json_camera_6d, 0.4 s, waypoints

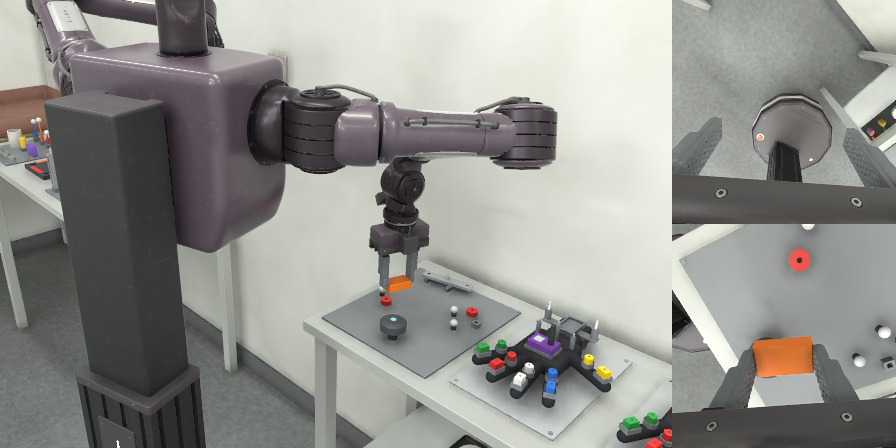R 124 111 1305, -1 91 41, 90 -17 40, 50. L -293 -198 1491, -1 91 40, 99 6 -11, 110. Base. Camera 747, 1 -91 -41
{"right": {"position": [0.124, 0.111, 1.305], "rotation": [-0.433, -0.378, 0.818, 0.901, -0.169, 0.399], "gripper": 0.050}, "left": {"position": [-0.293, -0.198, 1.491], "rotation": [0.125, -0.401, 0.908, 0.992, 0.058, -0.112], "gripper": 0.110}, "base": [0.000, 0.000, 0.000]}

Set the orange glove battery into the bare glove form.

{"right": {"position": [0.269, 0.113, 1.271], "rotation": [-0.546, -0.350, 0.762, 0.838, -0.218, 0.500], "gripper": 0.040}, "left": {"position": [-0.292, -0.198, 1.490], "rotation": [0.125, -0.401, 0.907, 0.992, 0.058, -0.111], "gripper": 0.110}, "base": [0.000, 0.000, 0.000]}
